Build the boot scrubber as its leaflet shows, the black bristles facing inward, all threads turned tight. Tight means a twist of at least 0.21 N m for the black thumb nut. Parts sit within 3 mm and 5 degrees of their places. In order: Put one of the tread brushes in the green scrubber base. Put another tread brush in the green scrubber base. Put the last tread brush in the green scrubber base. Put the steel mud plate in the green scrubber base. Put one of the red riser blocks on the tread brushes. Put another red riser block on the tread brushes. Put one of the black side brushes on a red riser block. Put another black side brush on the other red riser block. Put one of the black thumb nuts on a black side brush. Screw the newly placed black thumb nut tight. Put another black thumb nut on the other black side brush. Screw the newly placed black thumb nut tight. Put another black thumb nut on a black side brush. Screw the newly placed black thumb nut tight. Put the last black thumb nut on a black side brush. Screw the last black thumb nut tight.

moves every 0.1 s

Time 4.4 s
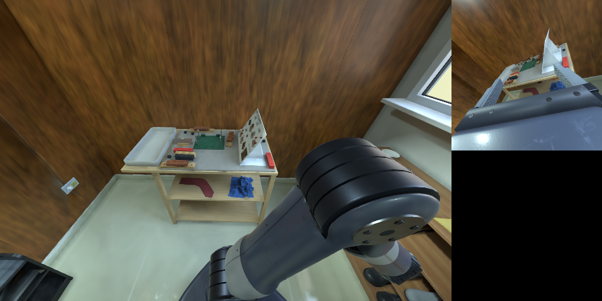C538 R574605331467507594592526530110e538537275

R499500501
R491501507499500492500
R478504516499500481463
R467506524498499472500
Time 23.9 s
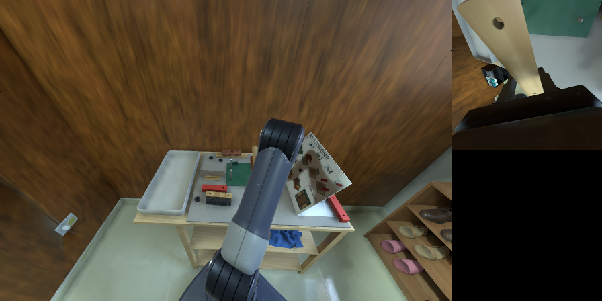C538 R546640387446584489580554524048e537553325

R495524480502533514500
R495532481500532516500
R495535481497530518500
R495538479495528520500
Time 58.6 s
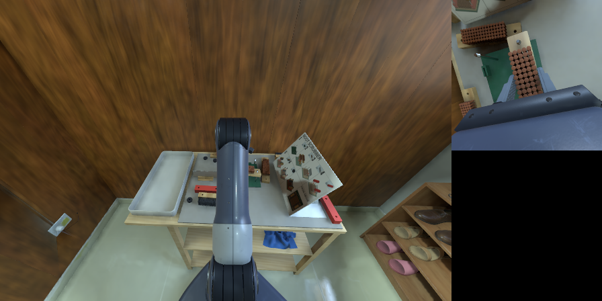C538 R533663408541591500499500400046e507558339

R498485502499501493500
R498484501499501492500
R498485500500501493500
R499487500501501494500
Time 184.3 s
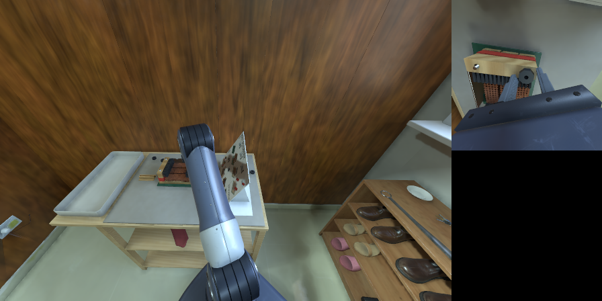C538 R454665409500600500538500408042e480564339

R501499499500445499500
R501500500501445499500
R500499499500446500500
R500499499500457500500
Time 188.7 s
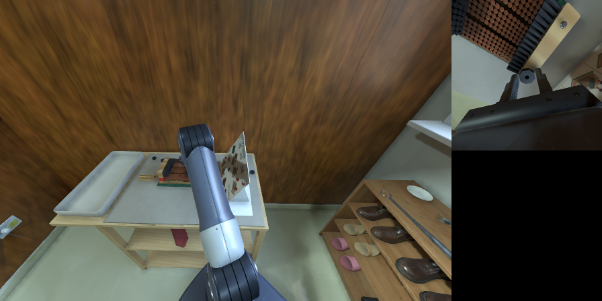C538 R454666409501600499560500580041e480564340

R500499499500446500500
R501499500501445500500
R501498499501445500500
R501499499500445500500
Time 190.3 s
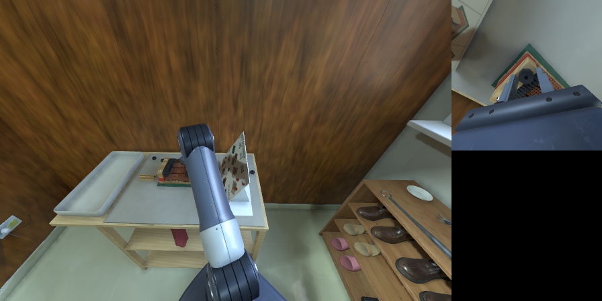C538 R454666409500600500448500415042e480564340

R501499499500444499500
R500500499500445499500
R500500499500445500500
R501499499500445500500
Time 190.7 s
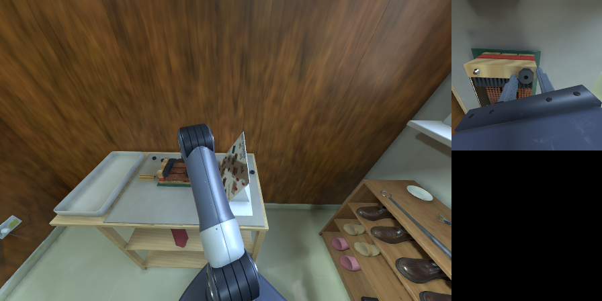C538 R454666409500600499538499408042e480564340

R501499500501445500500
R500499500501445500500
R501499499500445499500
R501499499500446499500
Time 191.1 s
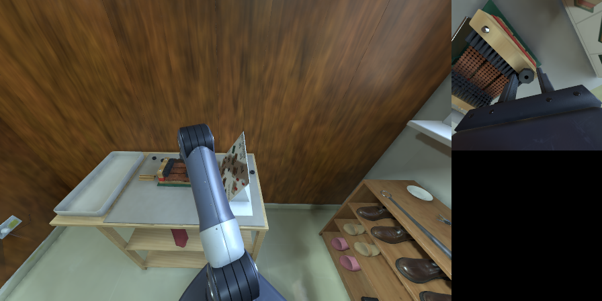C538 R454666409501600499594499466042e480564340

R500499499500458500500
R500499499500472500500
R501499499500486500500
hold
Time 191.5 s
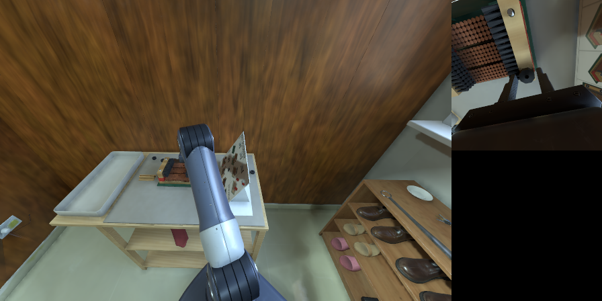C538 R454666409501600499600499501042e480564340

hold
R500499500500500500460
R500499500500500500460
R501500499501500500460
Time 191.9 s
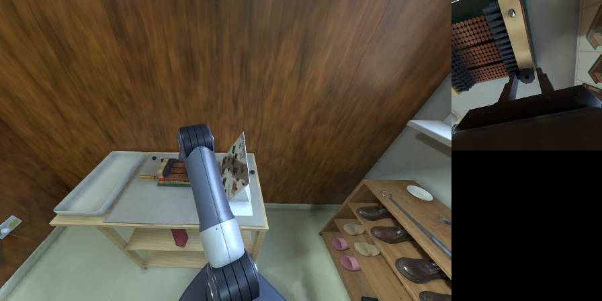C538 R454666409501600499600499502042e480564340

hold
hold
R500499499500500500463
hold
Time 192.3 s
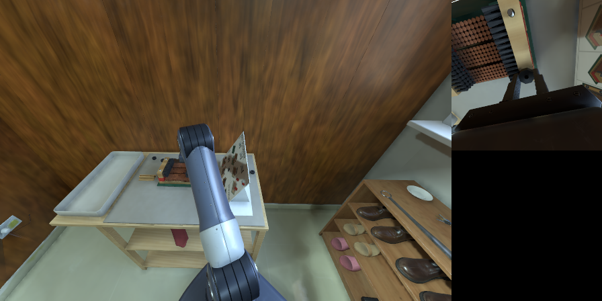C538 R454666409501600500600499502029e480564339

hold
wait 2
R500499500500522501500
R500499500500545501500
R500499499500553501500
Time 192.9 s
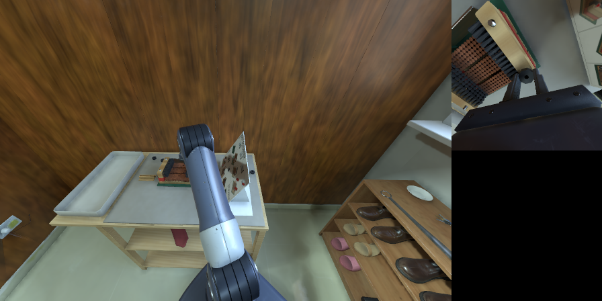C538 R454666409501600500592499461029e480564340

R500499499500553501500
R501499499500553501500
R501499499500553501500
R501499499500554501500
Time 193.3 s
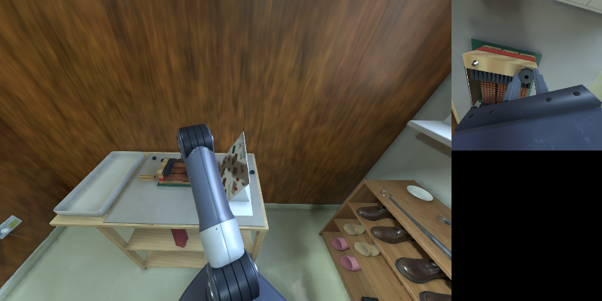C538 R454666409501600499536499407029e480564340

R501499499501553501500
R501499499501553501500
R501499498501554501500
R501499498501553501500
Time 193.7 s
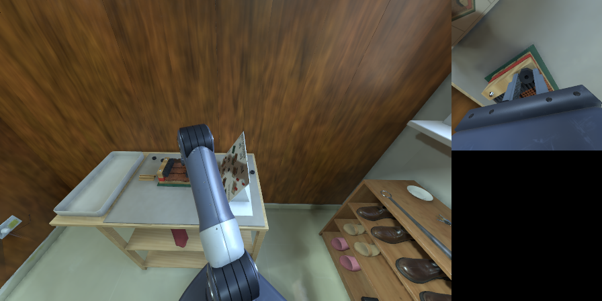C538 R454666409501600499457500409029e480564340

R501499498501553501500
R501499498500552501500
R501499498500554501500
R501499498500554501500
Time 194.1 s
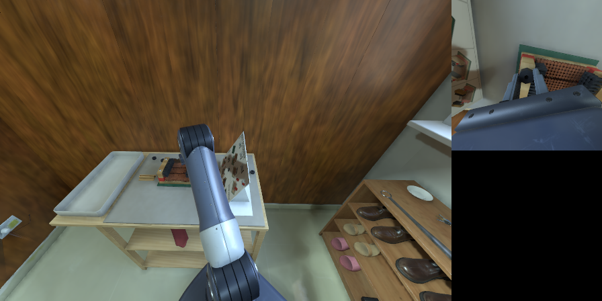C538 R454666409501600500406500467029e480564340

R501499497500554501500
R500499497500553501500
R500499497500553501500
R500499497500553501500
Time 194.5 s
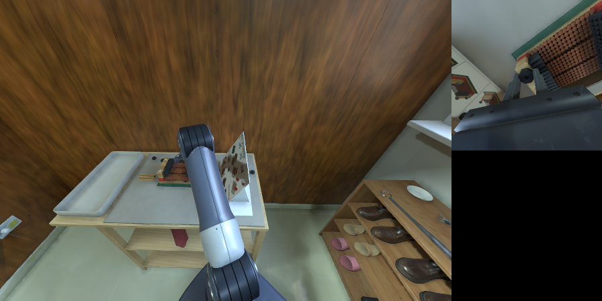C538 R454666409501600500410501544029e480564340

R500499497500552501500
R500499498500540501500
R500499498500528501500
R500499498500516501500
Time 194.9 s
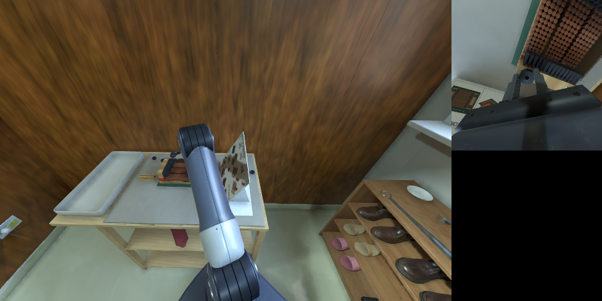C538 R454666409500600500442500582030e480564340

hold
R501499499500503500500
R501499499500503500500
hold
R501499499500502500512
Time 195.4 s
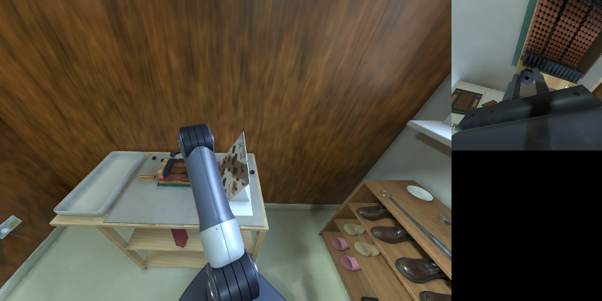C538 R454666409500600500444500583030e480564340

hold
hold
hold
hold
hold
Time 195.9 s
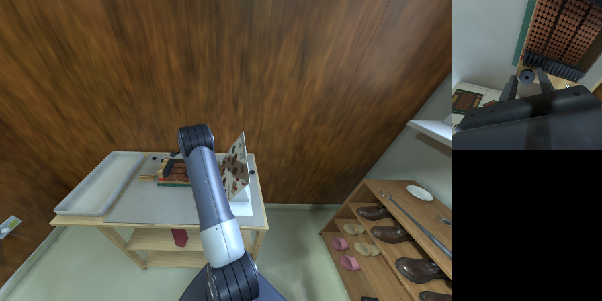C538 R454666409500600500445500584042e480564340

R510486502503500501500
R521472505505500503509
R533466507506500504500
R541468509505501504500
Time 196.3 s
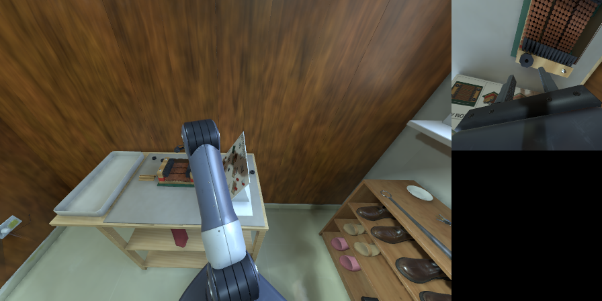C538 R462657411497600506445493583051e486557335

R545467510504503504500
R545467508502505505500
R543467507501505505500
R544465507500506504500
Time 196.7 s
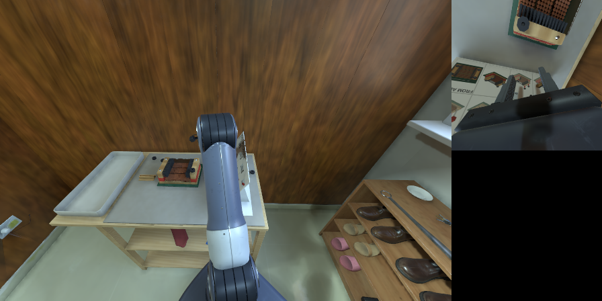C538 R481642415490599510451486586051e498551331

R543466506499506504500
R543467506499507505500
R544468506498508505500
R545469505498508505500
